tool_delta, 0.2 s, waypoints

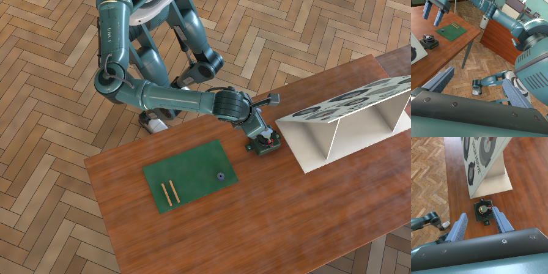R 201 905 469, 54 81 23, 41 0 -91, 56. L 255 776 883, -68 54 -49, -66 -18 73, 110. Base. Camera 1918, 5 91 42, 100 -5 0

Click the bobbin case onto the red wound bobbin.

R499500487500500500514 L500500500 B500500500
